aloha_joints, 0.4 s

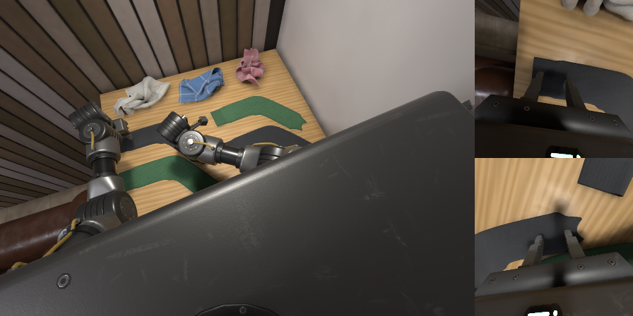R joints 23 -7 -51 75 25 -99 85, 470 -12 847, 8 -15 -98, -87 -50 0, 42. L joints 28 -5 -2 64 19 -80 -21, 627 231 849, 21 -1 -98, -9 -100 0, 41. Torso joints 902. Base. Head -24 68. Camera 102 -24 1572, 34 -15 -93, -41 -91 0
[0.496, -0.080, -0.027, 1.123, 0.336, -1.403, -0.372, 0.37, 0.395, -0.119, -0.888, 1.313, 0.431, -1.732, 1.484, 0.38, 0.902, 0.000, 0.000, 0.000, -0.418, 1.185]

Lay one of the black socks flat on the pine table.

[0.485, -0.082, -0.016, 1.116, 0.328, -1.383, -0.374, 0.37, 0.384, -0.125, -0.892, 1.293, 0.433, -1.707, 1.488, 0.38, 0.902, 0.000, 0.000, 0.001, -0.418, 1.185]
